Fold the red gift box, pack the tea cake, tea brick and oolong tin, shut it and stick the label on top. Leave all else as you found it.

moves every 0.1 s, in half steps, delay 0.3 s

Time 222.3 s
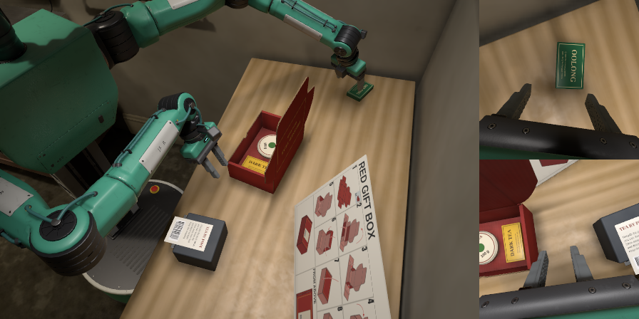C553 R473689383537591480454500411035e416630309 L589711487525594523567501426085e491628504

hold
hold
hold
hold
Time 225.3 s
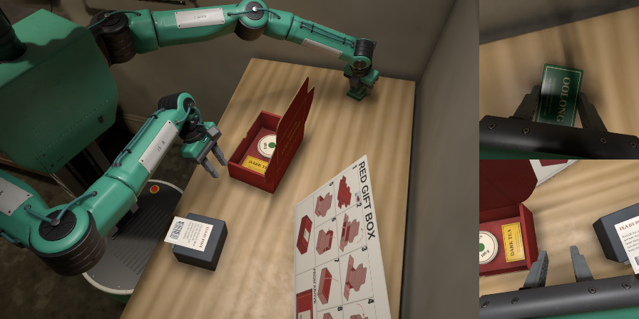C553 R473689383537591480454500411035e416630309 L598725491524594525572500430057e497641488

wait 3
L496494500
hold
L493494500
hold
hold
L474456493500502500500
L448418488500504500500
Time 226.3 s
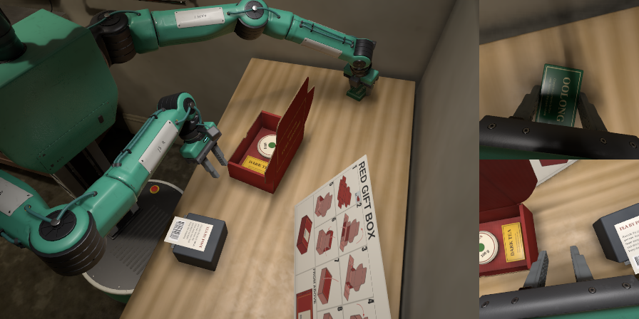C553 R473689383537591480454500411035e416630309 L598725492524594525572500430057e497640488

L422408488499518498500
L405422484500534500500
L398438484500548500500
L397450482499558503500
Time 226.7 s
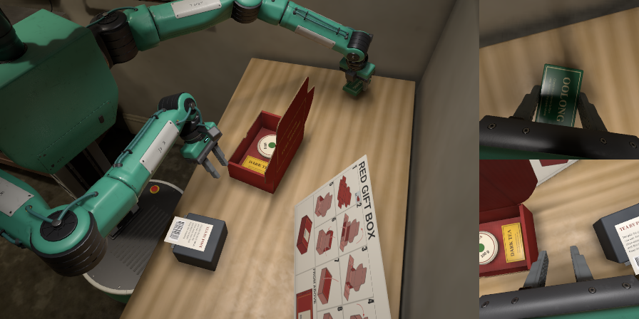C553 R473689383537591480454500411035e416630309 L586711489527594523565500424057e490629506

L401462482499564503500
L406470482499566503500
L409480479500566500500
L409488475500566500500
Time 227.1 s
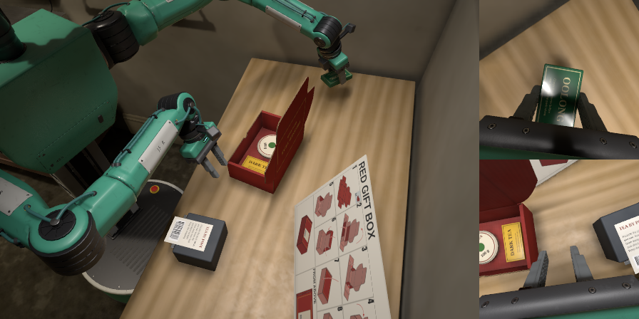C553 R473689383537591480454500411035e416630309 L567702486533594512532500405057e473628529

L407492464500566500500
L405496454499564503500e448522533
L404500438499554503500e466520521
L407504424500542500500e483508511
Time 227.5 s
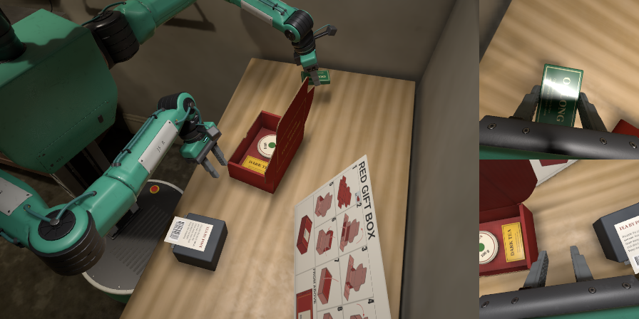C553 R473689383537591480454500411035e416630309 L548699480534594495484501401057e458632542

L435504442500524500500e497500502
L472500475
L492498495498502501500
L498498501
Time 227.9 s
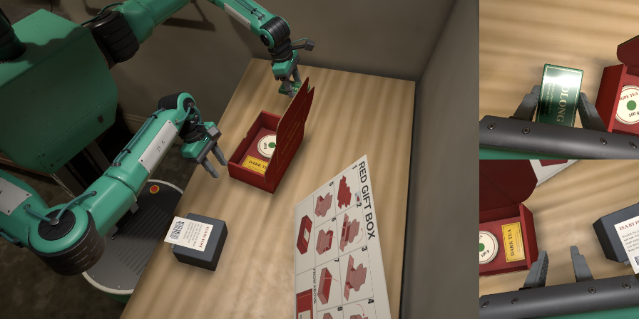C553 R473689383537591480454500411035e416630309 L531700467531594486455501411057e453635545

hold
hold
hold
hold
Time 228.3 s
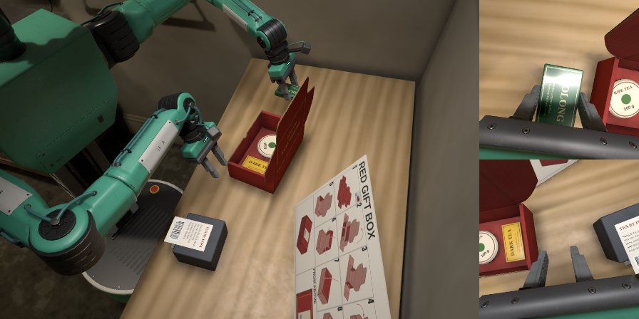C553 R473689383537591480454500411035e416630309 L530700466531594484455500411057e452635545

L499498498
hold
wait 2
R496498498 L499498498
R498498494 L504498491500502500500 B499500502
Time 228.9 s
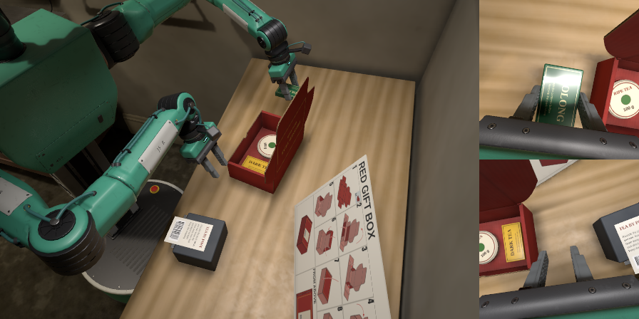C553 R473689383537591480454500411035e416630309 L531700466531594485455500411057e453635545

R500498486500502500500 L509496480 B497499506
R502498480500504500500 L513496473500504500500 B495498510
R502498473500506500500 L517496463500506500500 B493498513
R505498466500508500500 L522496456502506499500 B491498515
R507498462500508500500 L526496448499508498500 B490497518
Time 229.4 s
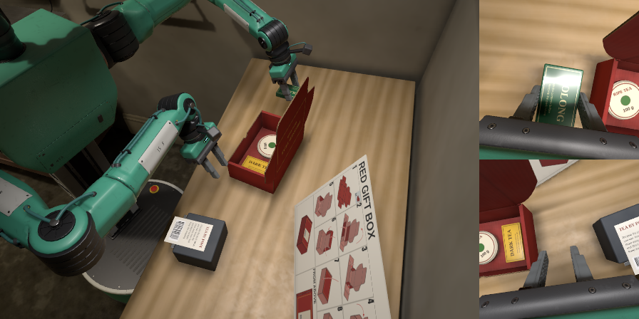C553 R473689383537591480454500411035e416630309 L531700466530594485455500411057e454633544

R508498460500508500500 L529496441499508498500 B490496520
R507496455499508498500 L531496438500508500500 B489496521
R508498452499508498500 L534496434500508500500 B488496522
R506498454500508500500 L532496435499510498500 B488496522
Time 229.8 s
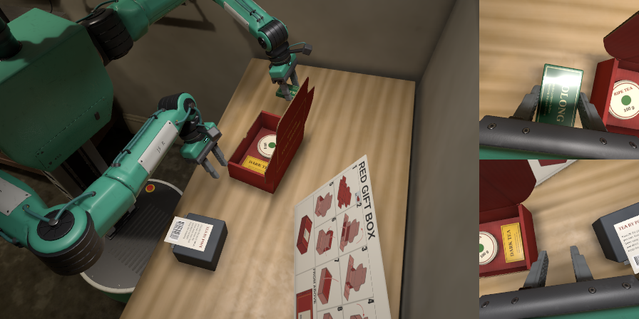C553 R473689383537591480453499412035e415631309 L531700466530594484454500411057e454629544

R506498456500508500500 L531496438499510498500e556480446 B488497522
R506498456500510500500 L531496440500508500500e552480448 B489497521
R508498460500508500500 L530494443502508499500e547486451 B490497520
R507498462500506500500 L525496449500506500500e542488454 B491497518
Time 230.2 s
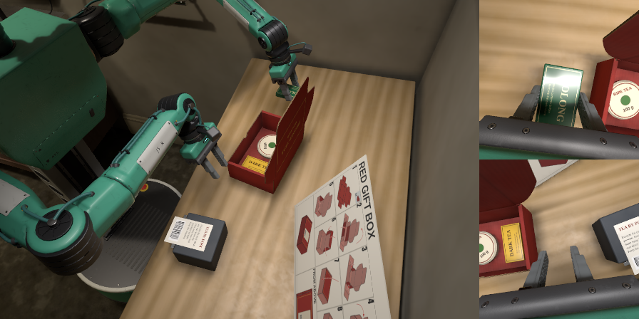C553 R473689383537591480454499411035e414631309 L531700466530594484454500411057e453625542

R506498468500506500500 L520496457499506498500 B492497515
R501498476500506500500 L516496466 B493498512
R500498481 L510498475500504500500 B495499508
R501498490 L506496484 B497499505
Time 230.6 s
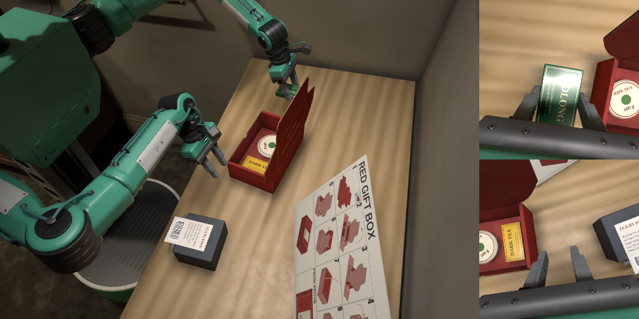C553 R473689383537591480454499411035e414630310 L531700466530594485454500411057e451622540

R500498496
hold
L497496499
hold
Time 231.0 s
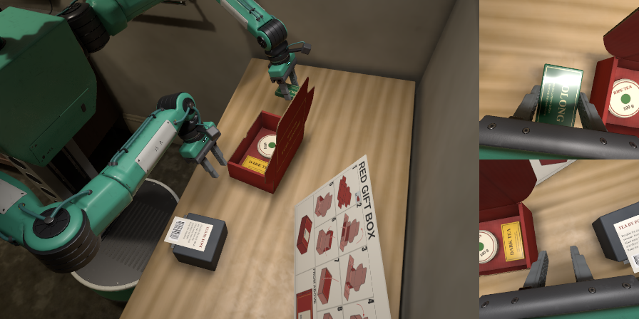C553 R473689384537591480454499411035e414631310 L530700466530594484454500411057e450622539

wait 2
R497496499 L497494499
R497486499e501490502 L497484499e504488495
R497470499e501474502 L497468499e504474495
R497456499e501464502 L496456498e503464498
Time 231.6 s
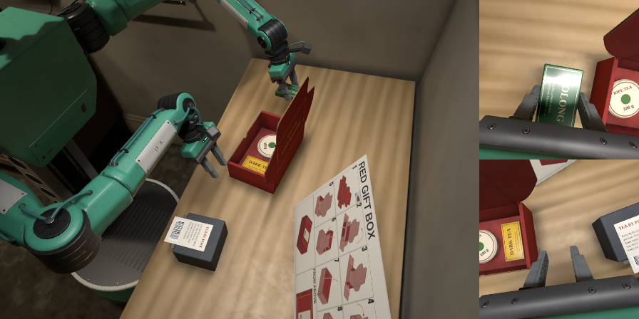C553 R472688383537591480454499411035e414630310 L530700466530594484454500411057e450622539

R496454498e501462502 L496454498e503460498
R496462498e501462502 L497460499e506458494
R497478499e501476502 L497476499e506474494
L497492499e506494494
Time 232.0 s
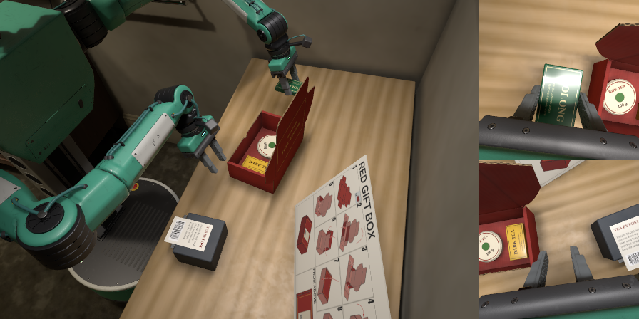C553 R472681383537591480454499411035e414623310 L530692466530594484454500411057e450615539

Le504500495
hold
hold
R498496497500496500500 L492496491
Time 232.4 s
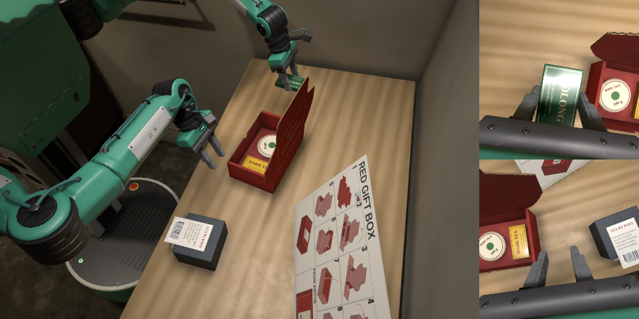C553 R472678383537591480454499411035e414620310 L530690466530594484454500411057e450612539

R510496489502472499500 L472502452
R523494483502446499500 L451510408
R526492477502434499500e470494453 L440514386e543494444
R522490479501432497500e468494454 L438514383e544492439
